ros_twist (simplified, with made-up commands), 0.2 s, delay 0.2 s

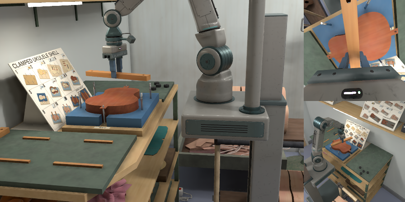R 455 36 1060, -1 0 -100, 30 95 0, 31. Base. Camera 33 1357 1346, 20 -94 -28, -98 -20 -4

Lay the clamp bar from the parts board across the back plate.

twist: {linear: {x: 0.007, y: 0.164, z: -0.018}, angular: {x: -0.02, y: 0.01, z: 0.53}}
gripper: {position: 0.021}
cmd_vel: {linear: {x: 0.000, y: 0.000}, angular: {z: 0.00}}
